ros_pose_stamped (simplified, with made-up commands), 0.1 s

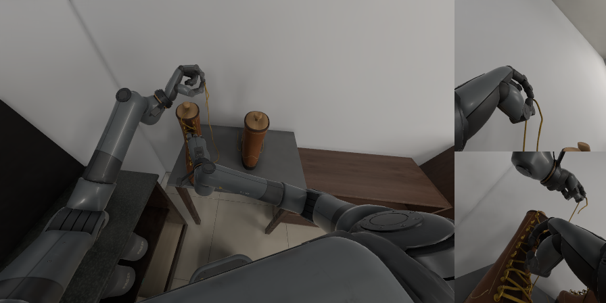R 604 -1 149, 83 1 -56, 56 -4 83, 2, tips 17 33 107, 25 59 109, 6 44 75, -13 40 67. L 633 -85 395, -5 -98 -18, -52 18 -84, 0, tips 16 -38 109, 24 -50 108, 6 -44 65, -13 -42 58. Base. Camera 125 -21 629, 62 -17 -76, -27 -96 0
right_pose: {position: {x: 0.6038, y: -0.0015, z: 0.1491}, orientation: {x: 0.636, y: 0.613, z: 0.340, w: 0.323}}
right_gripper: {position: 0.0018}
right_thumb: {thumb_x: 0.0169, thumb_y: 0.0333, thumb_z: 0.1075}
right_index: {index_x: 0.0250, index_y: 0.0592, index_z: 0.1091}
right_middle: {middle_x: 0.0056, middle_y: 0.0439, middle_z: 0.0749}
right_ring: {ring_x: -0.0131, ring_y: 0.0402, ring_z: 0.0668}
left_pose: {position: {x: 0.6325, y: -0.0849, z: 0.3948}, orientation: {x: 0.192, y: -0.742, z: 0.613, w: 0.192}}
left_gripper: {position: 0.0000}
left_thumb: {thumb_x: 0.0157, thumb_y: -0.0383, thumb_z: 0.1086}
left_index: {index_x: 0.0242, index_y: -0.0495, index_z: 0.1081}
left_middle: {middle_x: 0.0056, middle_y: -0.0441, middle_z: 0.0655}
left_ring: {ring_x: -0.0135, ring_y: -0.0421, ring_z: 0.0578}
base: {forward: 0.0000, left: 0.0000, turn_left: 0.000}

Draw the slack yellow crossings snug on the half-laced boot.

right_pose: {position: {x: 0.6084, y: 0.0017, z: 0.1462}, orientation: {x: 0.636, y: 0.613, z: 0.340, w: 0.323}}
right_gripper: {position: 0.0007}
right_thumb: {thumb_x: 0.0171, thumb_y: 0.0333, thumb_z: 0.1075}
right_index: {index_x: 0.0251, index_y: 0.0584, index_z: 0.1090}
right_middle: {middle_x: 0.0056, middle_y: 0.0439, middle_z: 0.0751}
right_ring: {ring_x: -0.0133, ring_y: 0.0403, ring_z: 0.0665}
left_pose: {position: {x: 0.6322, y: -0.0851, z: 0.3948}, orientation: {x: 0.192, y: -0.742, z: 0.613, w: 0.192}}
left_thumb: {thumb_x: 0.0180, thumb_y: -0.0443, thumb_z: 0.1056}
left_index: {index_x: 0.0243, index_y: -0.0461, index_z: 0.1059}
left_middle: {middle_x: 0.0056, middle_y: -0.0441, middle_z: 0.0654}
left_ring: {ring_x: -0.0133, ring_y: -0.0421, ring_z: 0.0577}
